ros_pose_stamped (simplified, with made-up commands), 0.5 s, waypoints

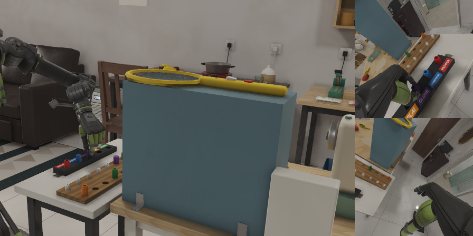R 482 -124 287, 0 0 -100, 100 0 0, 96, tips 15 -12 123, 21 106 124, 4 106 125, -13 107 122, -28 104 102. L 484 220 40, 4 -2 -100, -97 24 -4, 5, tips 15 -33 124, 16 -61 126, 7 -45 64, -10 -42 57, -22 -41 52. Base. Camera 1472 -647 538, -55 79 -27, 81 58 4
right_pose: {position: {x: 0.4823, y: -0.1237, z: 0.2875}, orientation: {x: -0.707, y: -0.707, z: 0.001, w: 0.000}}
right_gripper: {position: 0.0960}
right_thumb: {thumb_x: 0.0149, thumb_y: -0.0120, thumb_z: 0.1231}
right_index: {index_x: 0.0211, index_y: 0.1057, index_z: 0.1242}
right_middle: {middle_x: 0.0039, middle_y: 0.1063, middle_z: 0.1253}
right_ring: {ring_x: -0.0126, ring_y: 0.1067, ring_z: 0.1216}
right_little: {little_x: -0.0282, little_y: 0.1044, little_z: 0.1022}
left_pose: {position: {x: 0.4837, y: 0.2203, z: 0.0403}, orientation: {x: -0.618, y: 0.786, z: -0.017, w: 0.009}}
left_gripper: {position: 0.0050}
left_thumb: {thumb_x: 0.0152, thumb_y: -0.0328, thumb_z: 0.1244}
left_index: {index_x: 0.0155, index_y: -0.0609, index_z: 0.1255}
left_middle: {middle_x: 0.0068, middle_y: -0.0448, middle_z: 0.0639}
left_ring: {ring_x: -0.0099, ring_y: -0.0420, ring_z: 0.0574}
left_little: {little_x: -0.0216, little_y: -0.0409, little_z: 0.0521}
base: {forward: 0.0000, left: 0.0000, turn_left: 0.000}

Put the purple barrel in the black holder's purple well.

right_pose: {position: {x: 0.4824, y: -0.1236, z: 0.2875}, orientation: {x: -0.707, y: -0.707, z: 0.001, w: 0.001}}
left_pose: {position: {x: 0.4834, y: 0.2204, z: 0.0380}, orientation: {x: -0.618, y: 0.786, z: -0.017, w: 0.009}}
left_gripper: {position: 0.0000}
left_thumb: {thumb_x: 0.0153, thumb_y: -0.0358, thumb_z: 0.1234}
left_index: {index_x: 0.0165, index_y: -0.0580, index_z: 0.1245}
left_middle: {middle_x: 0.0068, middle_y: -0.0449, middle_z: 0.0640}
left_ring: {ring_x: -0.0102, ring_y: -0.0415, ring_z: 0.0578}
left_little: {little_x: -0.0211, little_y: -0.0405, little_z: 0.0525}
base: {forward: 0.0002, left: 0.0000, turn_left: 0.000}
